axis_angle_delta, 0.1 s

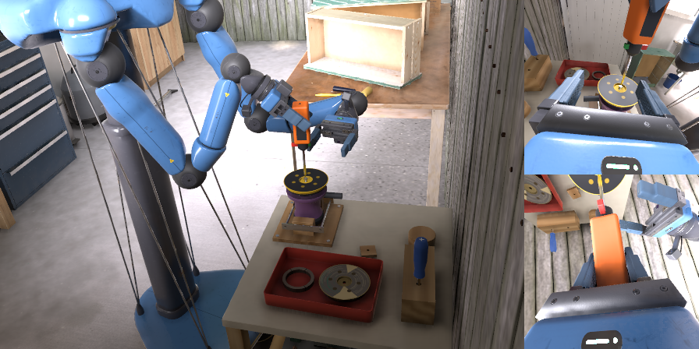R 488 38 1138, 67 29 -68, -39 92 1, 46. L 510 108 1022, 1 -98 -17, -100 -1 0, 94. Base. Camera 1064 -1038 1720, -48 71 -51, 86 50 -11

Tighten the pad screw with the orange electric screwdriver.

right position: 0.0 0.0 0.1; gripper: 3.6
left position: 0.0 0.0 0.0; rotation: 0.24 0.19 0.95 0.1
base: 0.0 0.0 0.0
